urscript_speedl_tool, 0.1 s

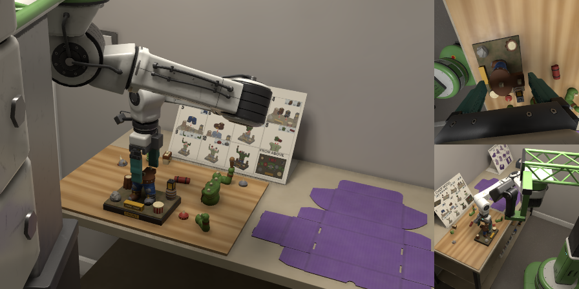R -153 692 1254, 0 100 0, 35 0 94, 89. Base. Camera 1651, 3 43 90, 100 -7 0

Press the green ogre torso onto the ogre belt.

speedl(in_tool([-0.093, 0.059, -0.086, -0.01, 0.00, 0.90]), a=5)
rq_move(14)
set_base([0.000, 0.000, 0.00])
